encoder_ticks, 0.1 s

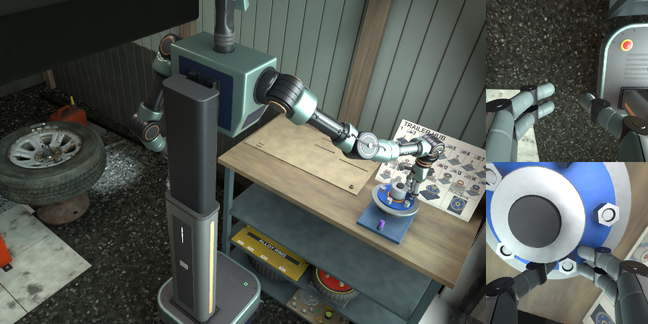R joints 35 44 40 35 -85 -59, 485 -639 976, 0 0 -100, 89 45 0, 24, tips 0 -21 146, 12 20 147, -12 20 147. L joints -32 8 73 0 -41 90, 105 329 660, -2 12 -99, -8 -99 -12, 30, tips 0 24 145, 12 -23 147, -12 -23 147. Torso joints 886. Base. Camera -906 -781 2028, 64 45 -62, 61 -79 6
2446,2545,2506,2442,1077,1381,24,0,-21,146,12,20,147,-12,20,147,1681,2142,2873,2049,1577,3067,30,0,24,145,12,-23,147,-12,-23,147,886,0,0,2048

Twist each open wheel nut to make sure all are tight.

2451,2544,2500,2439,1078,1379,24,0,-21,146,12,20,147,-12,20,147,1681,2142,2873,2049,1576,3067,30,0,24,146,12,-23,147,-12,-23,147,886,0,0,2048
